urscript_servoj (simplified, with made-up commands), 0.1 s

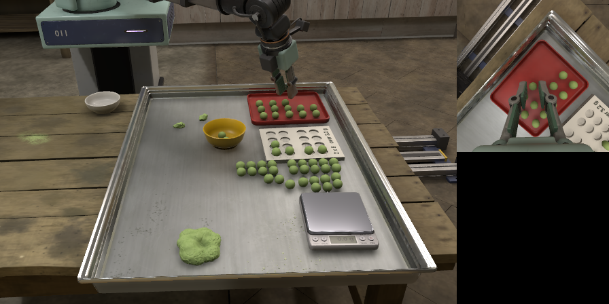R joints -49 86 77 74 21 -85 -88, 396 514 50, -25 25 -94, 71 70 0, 22. Torso joints 253. Camera 1375 341 494, -85 3 -53, 4 100 -2
servoj([-0.8491, 1.5049, 0.077, 0.074, 0.3621, -1.4870, -1.5298])
rq_move(197)
set_torso([0.253])

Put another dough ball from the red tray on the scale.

servoj([-0.8493, 1.5010, 0.077, 0.074, 0.3635, -1.4836, -1.5315])
